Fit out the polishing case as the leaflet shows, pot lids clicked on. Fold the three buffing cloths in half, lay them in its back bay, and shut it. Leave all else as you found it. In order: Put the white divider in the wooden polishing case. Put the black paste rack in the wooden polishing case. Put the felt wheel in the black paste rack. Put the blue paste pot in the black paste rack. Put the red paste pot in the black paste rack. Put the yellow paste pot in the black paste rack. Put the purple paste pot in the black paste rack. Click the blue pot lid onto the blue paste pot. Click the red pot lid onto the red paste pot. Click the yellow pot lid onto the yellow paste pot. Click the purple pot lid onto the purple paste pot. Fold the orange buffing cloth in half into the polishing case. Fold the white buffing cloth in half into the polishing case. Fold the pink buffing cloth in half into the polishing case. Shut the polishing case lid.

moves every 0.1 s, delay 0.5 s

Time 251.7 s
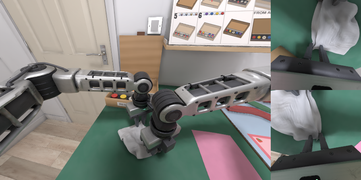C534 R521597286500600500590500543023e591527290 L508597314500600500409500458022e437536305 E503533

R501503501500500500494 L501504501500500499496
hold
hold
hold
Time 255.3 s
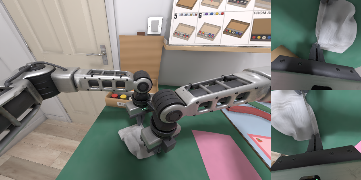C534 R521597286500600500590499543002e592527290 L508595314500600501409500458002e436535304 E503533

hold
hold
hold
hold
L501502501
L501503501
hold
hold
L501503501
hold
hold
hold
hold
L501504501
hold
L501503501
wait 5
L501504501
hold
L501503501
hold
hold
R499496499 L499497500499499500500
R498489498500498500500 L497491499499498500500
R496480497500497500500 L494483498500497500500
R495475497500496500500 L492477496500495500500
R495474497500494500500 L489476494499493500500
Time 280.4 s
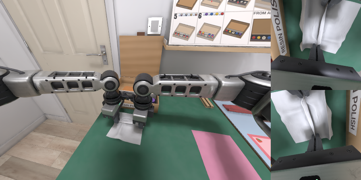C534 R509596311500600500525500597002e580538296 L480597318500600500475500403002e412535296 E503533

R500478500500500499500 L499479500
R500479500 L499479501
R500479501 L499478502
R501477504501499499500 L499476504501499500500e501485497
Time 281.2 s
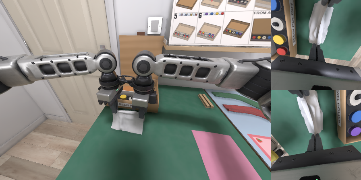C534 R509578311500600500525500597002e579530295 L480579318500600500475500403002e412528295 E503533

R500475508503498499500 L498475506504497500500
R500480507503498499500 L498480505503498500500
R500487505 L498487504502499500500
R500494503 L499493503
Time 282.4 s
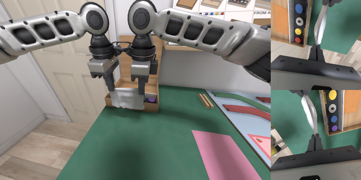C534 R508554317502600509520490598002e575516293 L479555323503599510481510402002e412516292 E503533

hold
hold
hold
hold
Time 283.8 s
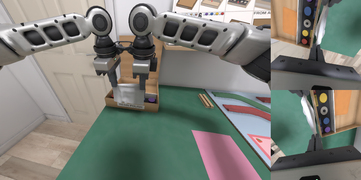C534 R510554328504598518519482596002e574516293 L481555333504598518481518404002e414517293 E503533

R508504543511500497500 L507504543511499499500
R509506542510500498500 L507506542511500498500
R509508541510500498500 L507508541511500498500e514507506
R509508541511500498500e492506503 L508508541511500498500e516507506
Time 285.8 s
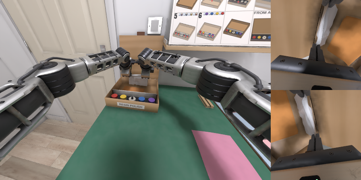C534 R522573393513576564515435574002e556533299 L493573399512576564485565425002e445534305 E503533

R498511487495500501500 L497510487495500501500
R498510487495500501500e505500500 L497511487495500501500
R498510487495500501500e503499501 L497511488495500501500
R498510486493500501500 L496510487493500502500
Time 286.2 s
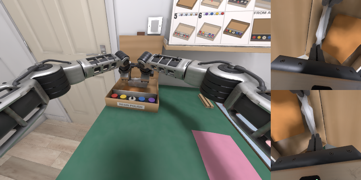C534 R521578388512579560515439578002e559534299 L492578394512580559484560422002e441535305 E503533

R498510486491500501500 L497510486491500502500
R498510486490500502500 L497510485490499502500
R497510485489501502500 L496510485489499502500
R498510484488500502500 L497509485489500503500e507498501
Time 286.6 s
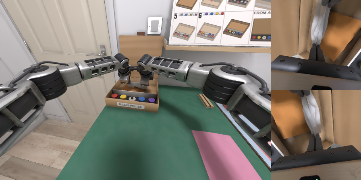C534 R520583383511584553516446582002e561535299 L491583388511584553483554418002e438537305 E503533

R498509485489500502500 L497509486489500503500
R498507488492500502500 L497507489491500502500
R499505492494500501500 L497505492494500501500
R500502496 L499502496497500501500
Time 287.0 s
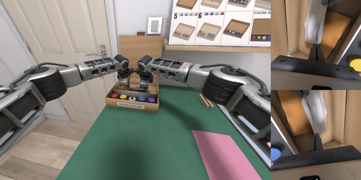C534 R519587376508591541517458589002e562536299 L489588382508591541483542411002e438537305 E503533

hold
hold
hold
R501500500500500500512 L499500500500500500512
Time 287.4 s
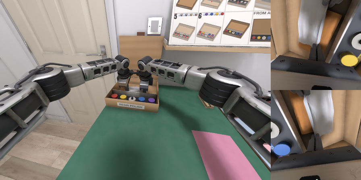C534 R518591370505596528518472594002e561538299 L488591376505596527481528406002e440538305 E503533

hold
hold
hold
R499500500
hold
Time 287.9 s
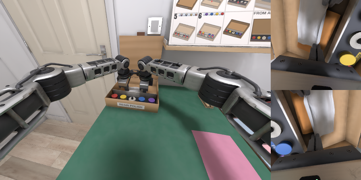C534 R518592370505596526518473595002e560538299 L488592376505597526481526405002e441538305 E503533

hold
hold
hold
hold
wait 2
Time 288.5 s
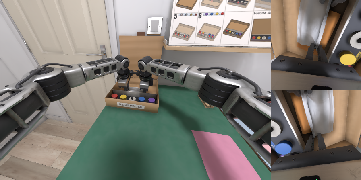C534 R518592370505596526518473595014e560538299 L488592376505597526481526405014e441538305 E503533

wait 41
R500496500 L500496500
R500491500 L500491501
R501485501499501500500 L500485501
R501482501499501500504 L500482500500500500504
R500480499 L499480499
R500479497500500500515 L498479498499500500515
R501476495499500500500 L497475496
R501474493498500500507 L497474493499500500507
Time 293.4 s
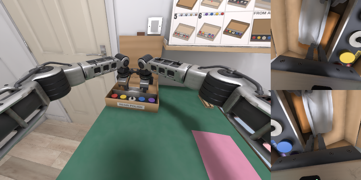C534 R518589370505596526519473595014e560537299 L488589376505597525481526405014e441537305 E503533

R500478493 L497478494
R500486495e503489497 L498486496499500501500
R501493498 L499493498e500493498
R501498499
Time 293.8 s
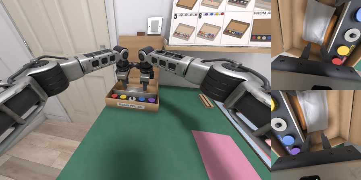C534 R518580369505597525519474595033e560533299 L487580375505597525481525405033e441533305 E503533

hold
hold
hold
hold
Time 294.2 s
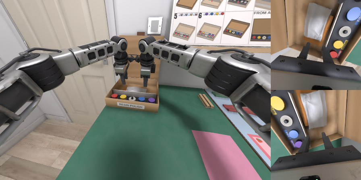C534 R518571367506597524519476595040e560528298 L486571373504597524481524405040e440528304 E503533

R503500490499500501503 L503500490499500500503
R506500478498500501508 L507500478498500500508
R510499468497500501500 L511499467497500500500
R511499461496499501504 L513500460496500500504
R514500458496499501500 L515501458496499501500e490495497
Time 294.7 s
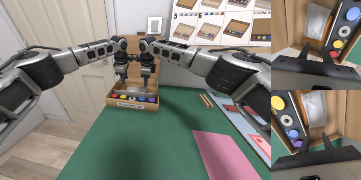C534 R519571366506597524519476595040e561527298 L486571373504597524481524405040e440527304 E503533

R517502458496500501500 L517502458496500500500e494494498
R521503459496500501500 L521503459496500499500
R524505461496500501500 L525504461496500499500
R528506462496500501500 L529506462496500498500
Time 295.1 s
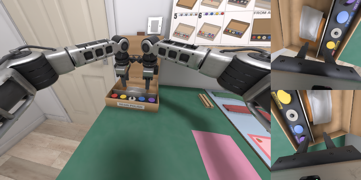C534 R521571358504598521519478596048e570527297 L489571364504598521481522404048e435527303 E503533

R530506463496500500500e536503479 L531507462496500497500
R530506463496500500500e535501476 L531507463496500497500
R531507464497500501500 L531507464496501498500
R532507464497500501500 L531506464497501498500e519500502
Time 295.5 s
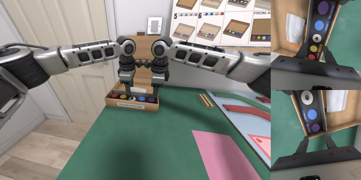C534 R528572339503599516519483597052e587528292 L497572346504599516481517403052e432525302 E503533

R532507464497500500500 L531506463497500497500e519498501
R531506464497499500500 L531507464497500497500
R531507465497499500500 L531507464496500498500
R531508465496500500500 L532507464496500497500
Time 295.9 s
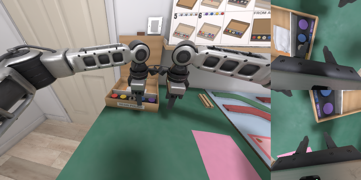C534 R541574323502599512519488597052e603529283 L510574329507599511482512402052e437526303 E503533

R531508465496500501500 L532507466496500497500
R528507470 L528507470
R525507475498500500500 L525507475498500499500
R523507479 L523508479
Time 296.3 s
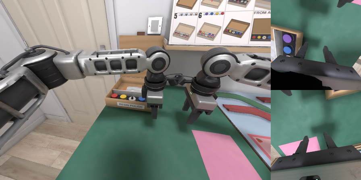C534 R555577307501600508518492598052e618532268 L524577312511599506482508402052e446526304 E503533

R523508481498500500500 L523509481499500500500
R524509482 L524509481499500500500
R524510482499500500500 L524509482e526501492
R524510482499500500500 L524510482499500500500
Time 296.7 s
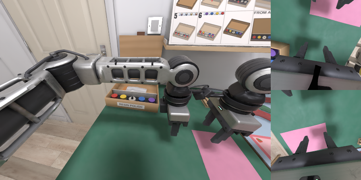C534 R568580292500600504518496598052e628536250 L538580297514599501482504402052e458529303 E503533

R523510483498499500500 L523510483
R518509486 L518509486499500500500
R513508491 L513508491
R510509495 L510510495500500501500
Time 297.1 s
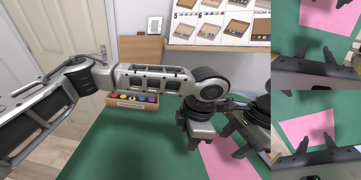C534 R579584283500600502518498598052e632539233 L548584288514599499482502402052e469531301 E503533

R508511496 L508511496
R506511498 L505511497
R503510499 L503510499500500500500
R501508500 L501508500
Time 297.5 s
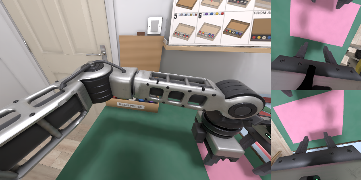C534 R589589275499600500517500598052e632540218 L558588281514599498482500402052e480533297 E503533

R500506500 L500505500
L500503500
hold
hold
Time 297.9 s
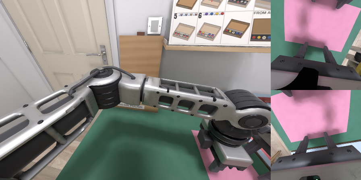C534 R592593273499600500517500598052e631541213 L561593279513599498482500402052e484535295 E503533

hold
R500501500 L500501500
R500503501 L500503501
R500504501 L501505501
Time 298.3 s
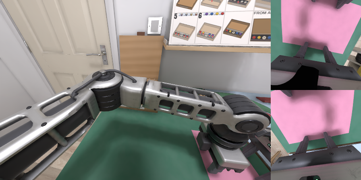C534 R593596273499600500517500598052e631540212 L562596279512599498482500402052e484536295 E503533

R500504500 L501504501
R500503500 L501505501
R500504500 L500504501
hold
R501503500
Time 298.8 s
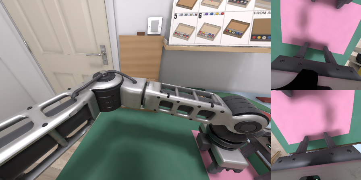C534 R593597274499600500517500598052e631540212 L562597279513599498482500402052e485537295 E503533

R501502500500500500496 L501503501501500500496
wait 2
L500503501500500500497
R500503500
hold
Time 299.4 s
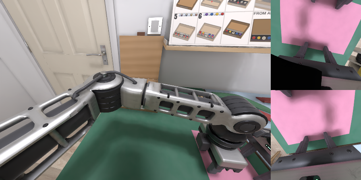C534 R593597274500600500517500598052e632540213 L562597279513599497482500402052e485537295 E503533

R500502500500500500493 L500503501501499500496
hold
L500503502500500500497
R501503500
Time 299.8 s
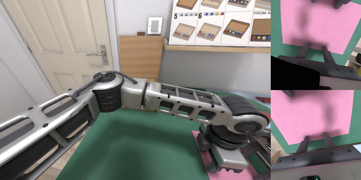C534 R593597274500600500517500598049e632540213 L562597279512599497482500402046e485537295 E503533

R501503500500500501494 L500503502501500500496
hold
R501502500 L500503501500500500497
hold
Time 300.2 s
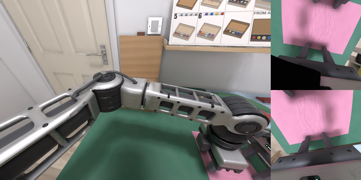C534 R593597274500600500517500598042e632540213 L562597279512599498483500402043e485537295 E503533

R500502500500500500493 L500503502501500500496
hold
R500503500 L500503501500500501497
hold
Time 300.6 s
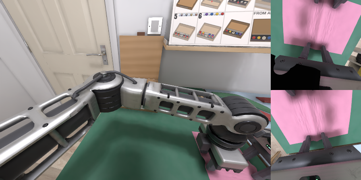C534 R593597274499600500517500598037e632540212 L562597279513599498482500402037e485537295 E503533

R500502500500500500494 L500503502501500500495
hold
hold
R501503501
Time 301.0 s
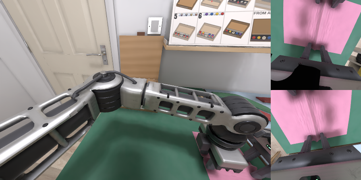C534 R593597274499600500517500598030e631540212 L562597279513599498482500402031e485537295 E503533

R501503501500500500494 L500503501500499500494
hold
R500502500500500500497 L500503502500500500497
hold
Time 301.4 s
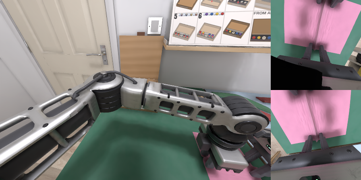C534 R593597273500600500517500598025e631540212 L562597279512599498482500402024e485537295 E503533

R500502501500500500495 L500504502501500500496
hold
L500503501501500500497
R500503500
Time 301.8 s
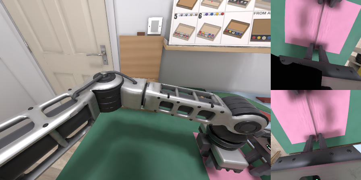C534 R593597274500600500517500598017e632540213 L562597279513599497482500402016e485537295 E503533

R500503500500500501496 L500504502500500501497
hold
R501502501500500500497
hold
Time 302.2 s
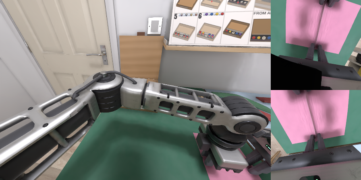C534 R593597274500600500517500598012e632540213 L562597279513599498482500402011e485537295 E503533

hold
R500503500
hold
hold
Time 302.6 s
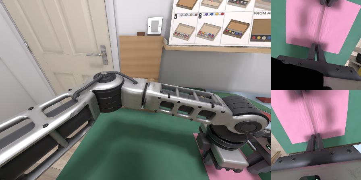C534 R593597274500600500517500598002e631540212 L562597279512599498482500402007e485537295 E503533

hold
R501502500
hold
hold
L500503501
hold
R500503500 L500504501
hold
hold
R501502500
hold
hold
R500503500
hold
hold
R501502500
hold
hold
hold
R500503500
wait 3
R501502500
hold
hold
R500503500 L500503501
hold
L500504501
hold
hold
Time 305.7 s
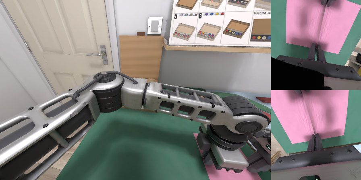C534 R593597274500600500517500598002e631540212 L562597279512599498482500402007e485537295 E503533

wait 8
R501502500
hold
R500503501
hold
hold
hold
R501502500
hold
hold
hold
hold
Re501500500 L500503501e499523501
R500501500 L500502501
R500500500 L500501501500499500495
R500499500 L500500501
R499498501 L499499501
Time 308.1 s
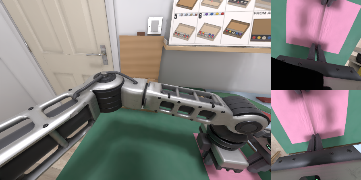C534 R593597274500600500517500598002e632540212 L562597279512599498482500402007e485537295 E503533

R499497501 L499498500
L499498500
hold
hold
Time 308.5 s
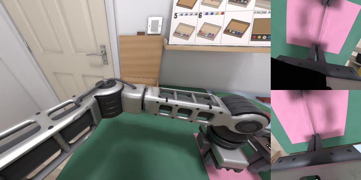C534 R593597273500600500517500598002e631540212 L562596279512599498482500402005e485542295 E503533

hold
R499496500 L499496500
R497491501 L498491501500501499500
R496487502500501500500 L496486502
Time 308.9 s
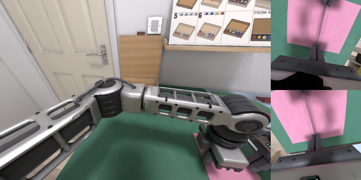C534 R592596274500600500517500598002e631540213 L562596279512599498483500402002e484542295 E503533

R495484502 L495484502500500499500
R494482502 L494483502
R493482503 L493483502
R492482504 L492481504
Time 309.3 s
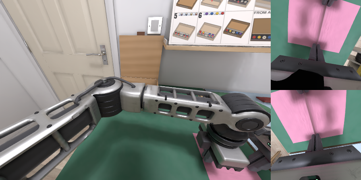C534 R592594274500600500517500598002e631540213 L561594279512599498482500402002e484542295 E503533

R490482506 L490481506
R487481507 L488481507499501499500
R486481508 L486481509
R485482509 L485482509500500500500
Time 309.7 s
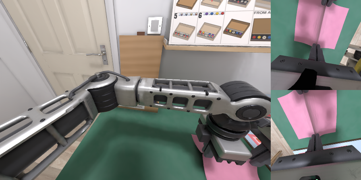C534 R589587275500600500518500598002e632540216 L559587280514599498482500402002e482539297 E503533

R484483510 L484483510
R481484513500501500500 L481484513501500501500e482488505
R477484515501501499500 L477484516502500502500
R474484518502500499500e490489539 L474485518502500503500
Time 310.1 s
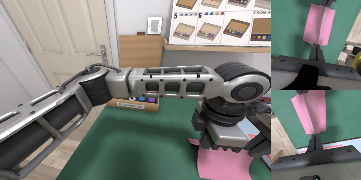C534 R585578277500600500518500598002e632539224 L554578283514599497481500402002e477536299 E503533

R472485520502500500500e487488539 L472485520502500503500
R471486520502500500500e484487538 L471485521503500502500
R471486520502500500500 L471485520503501502500
R471486520502501500500 L471486520503501503500
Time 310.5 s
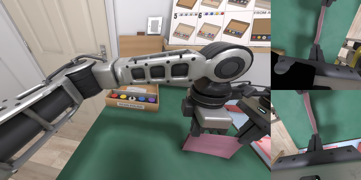C534 R577571283500600500519500598002e631537237 L546571288514599498481501402002e470532301 E503533

R470486520503501500500 L471487521503500503500e475486499
R469488520503500500500e477481527 L470488521503499502500e472482497
R468489521503500500500e475478524 L468489521502500502500e471489498
R467491521503500499500e472482525 L466491521503500502500
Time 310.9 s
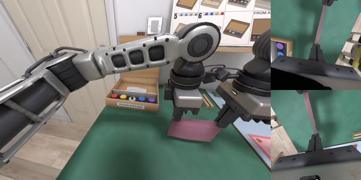C534 R564564291501600503519497598002e625532255 L534564297510599502481504402002e460528303 E503533

R465494522503500499500 L465493521503500501500
R464494522503500500500 L464494522503500501500e467492493
R464494521503500500500 L464494522503500502500e468489491
R464494521503500500500 L464494521504499502500e471495492
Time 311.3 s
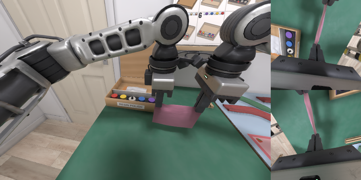C534 R551558300501600507520493598002e615525270 L520558306507600506481508402002e448522303 E503533

R465495521503500500500 L465495521e473499492
R473496516503500500500 L473496517502500501500e480502494
R482497511 L482497511502500501500e487502496
R491498506 L491498505
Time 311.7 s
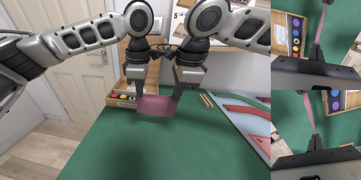C534 R535555310503599511520489597002e602519281 L504555316505599511480511403002e434520301 E503533

hold
hold
hold
hold
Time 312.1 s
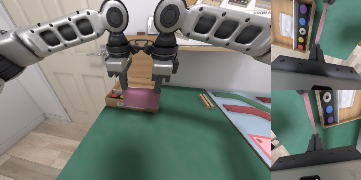C534 R521553318503599514520485597002e588516288 L491553324504599514481515403002e423519298 E503533

hold
hold
hold
hold
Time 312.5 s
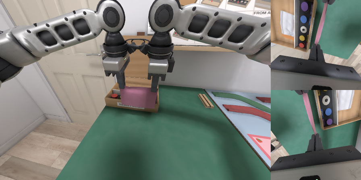C534 R520553319503599515520485597002e585515289 L489553325503599515481515403002e421519297 E503533

hold
hold
hold
hold
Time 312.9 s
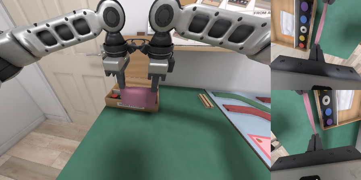C534 R520553319503599515520485597002e585515289 L489553325503599515481515403002e421519297 E503533

hold
R499500510502500499500 L499500510502500499500
R498500521505500499500 L498500521505500499500
R497501531507499499500 L497500531507500499500
R497500538508499498500 L497500538508500498500
R496500541509500498500 L496500541508500498500
